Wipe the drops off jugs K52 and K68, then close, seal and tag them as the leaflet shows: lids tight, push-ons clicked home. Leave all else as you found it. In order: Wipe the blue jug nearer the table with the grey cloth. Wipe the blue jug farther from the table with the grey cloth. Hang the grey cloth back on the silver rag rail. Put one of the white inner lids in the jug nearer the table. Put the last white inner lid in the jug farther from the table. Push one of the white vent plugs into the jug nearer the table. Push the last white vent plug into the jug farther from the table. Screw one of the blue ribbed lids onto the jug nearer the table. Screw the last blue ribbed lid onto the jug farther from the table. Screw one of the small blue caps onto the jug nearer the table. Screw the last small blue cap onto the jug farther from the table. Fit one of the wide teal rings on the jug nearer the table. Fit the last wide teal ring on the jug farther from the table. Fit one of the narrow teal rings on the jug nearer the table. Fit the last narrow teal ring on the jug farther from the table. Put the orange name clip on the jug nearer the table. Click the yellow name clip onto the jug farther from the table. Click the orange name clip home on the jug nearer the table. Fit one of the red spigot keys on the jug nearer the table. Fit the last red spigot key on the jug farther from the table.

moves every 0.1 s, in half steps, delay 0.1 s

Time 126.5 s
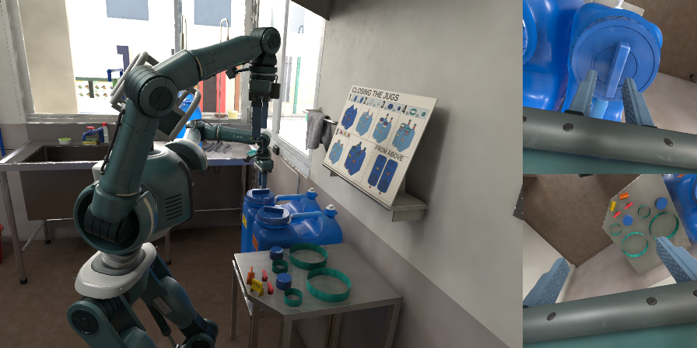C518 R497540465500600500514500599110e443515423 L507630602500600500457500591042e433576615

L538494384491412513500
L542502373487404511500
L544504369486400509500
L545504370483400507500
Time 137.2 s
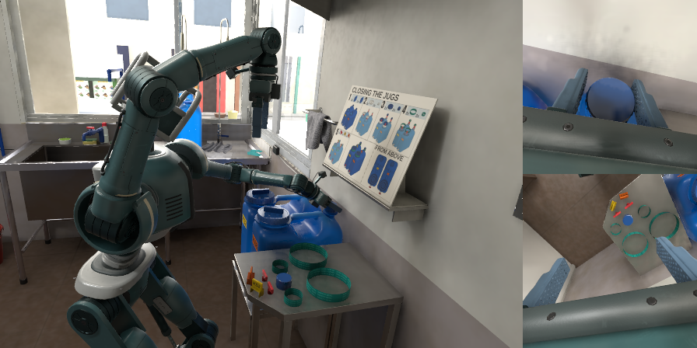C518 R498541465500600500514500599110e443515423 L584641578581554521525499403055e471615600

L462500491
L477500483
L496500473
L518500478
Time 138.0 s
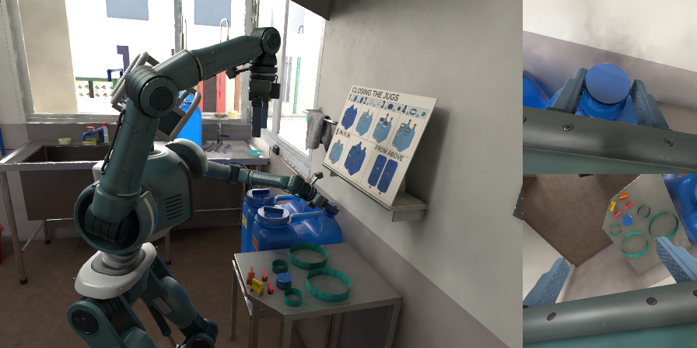C518 R497540465500600500514500599110e443515423 L584641577581554523527500404056e474617598

hold
hold
hold
L499500502
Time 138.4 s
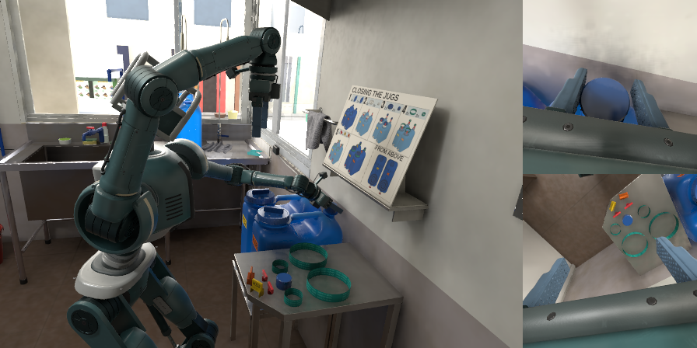C518 R497540465500600500514500599110e443515423 L587641577581554522527500404056e475617597

L493500514
L480500512
L468500501e477484522
L461500493
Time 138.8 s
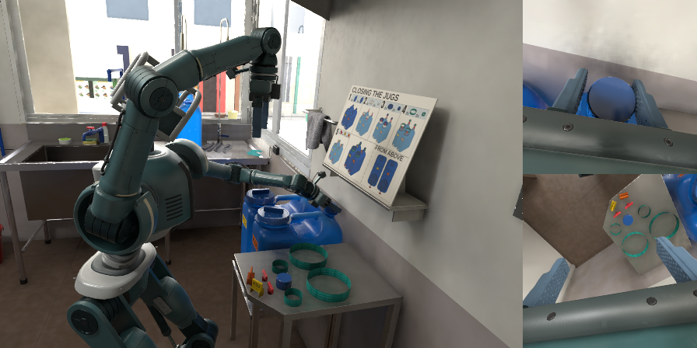C518 R498541465500600500514500599110e443515423 L584641578581554521525499403055e471615600

L463500489
L481500481
L501500473
L522502480
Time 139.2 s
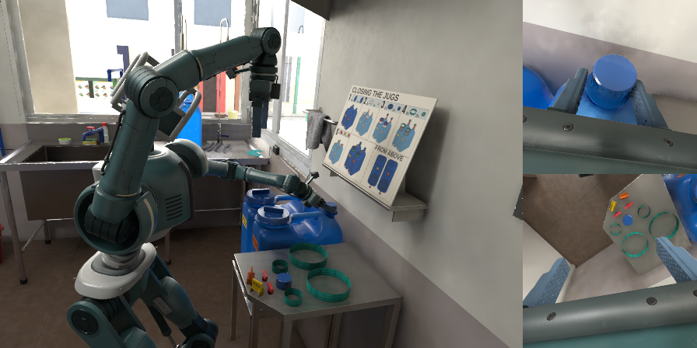C518 R497540465500600500514500599110e443515423 L578641575581554522526500403055e470614601

L535502493
L542500497
L541500499
L523500508
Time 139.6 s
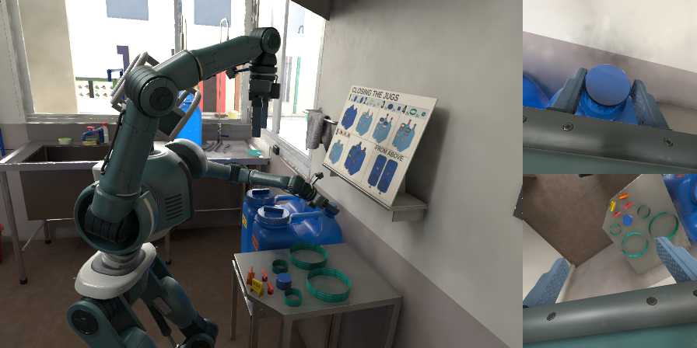C518 R497541465500600500514500599110e443515423 L584641577581554523527500404056e474616598

L501500516
L480500512
L468502501
L461500493
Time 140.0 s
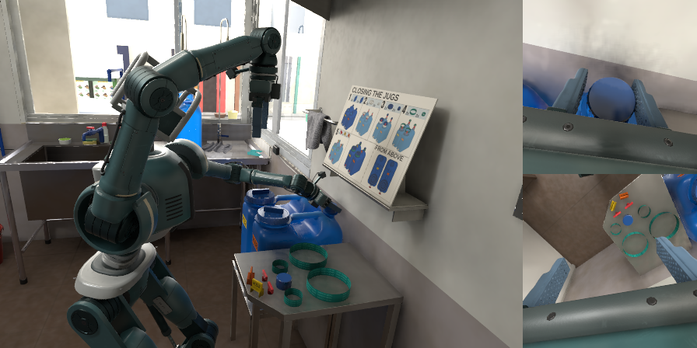C518 R498541465500600500514500599110e443515423 L584641578581554521525499403055e471615600

L463500489
L481500481
L502500474
L522502480
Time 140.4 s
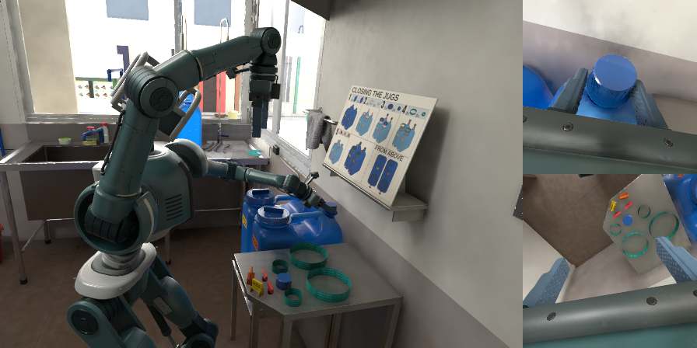C518 R497540465500600500514500599110e443515423 L578641575581554521526500403055e469615601

L535502493
L542500497
L541500499
L523500508
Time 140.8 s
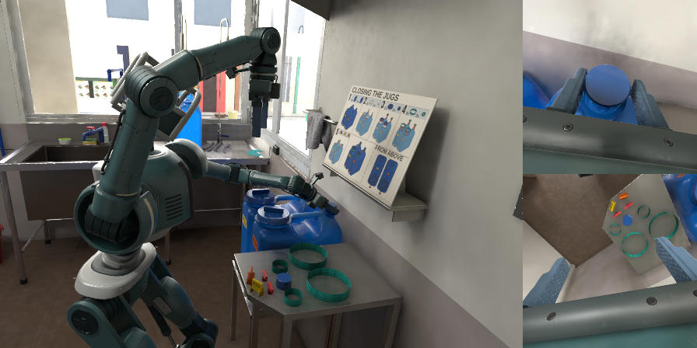C518 R497541465500600500514500599110e443515423 L584641577581554523527500404056e474617598

L502500517
L480500512
L466500500
L461500493
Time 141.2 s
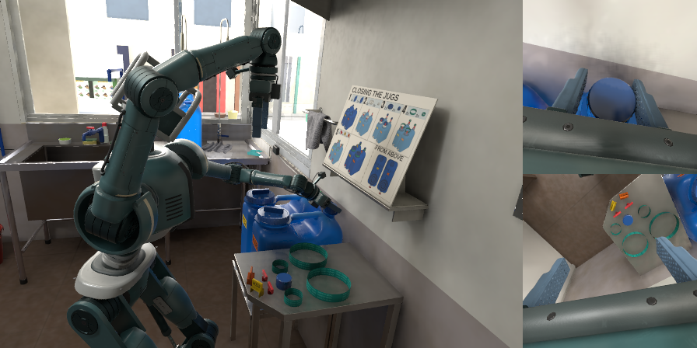C518 R498541465500600500514500599110e443515423 L584641578581554521526499403055e471615600

L465500493500498500500
L484500496500488500500e503498499
L505500498500478500500
L516500499500476500500
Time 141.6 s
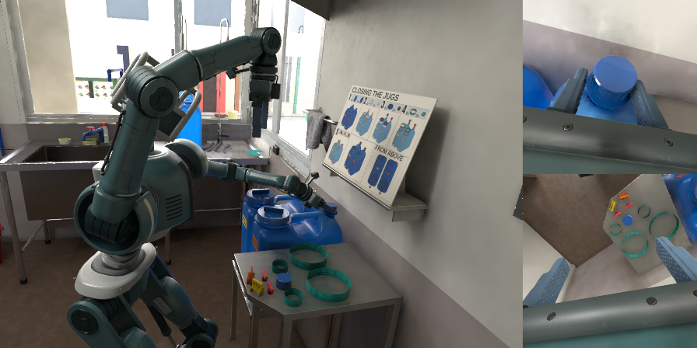C518 R497540465500600500514500599110e443515423 L578641577580554526531500405055e471616600

L515500497500480500482
L509500496500488500500
L502500496
hold
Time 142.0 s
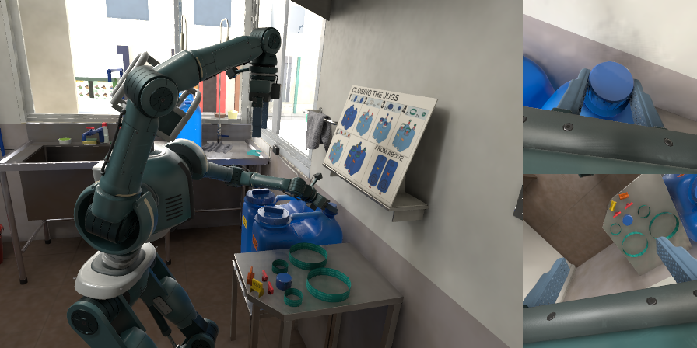C518 R497541465500600500514500599110e443515423 L581641577576554536543500410048e475618596

L502500496500504500500
L503500495500514500500
L504500493500526500500
L505502491500540500500
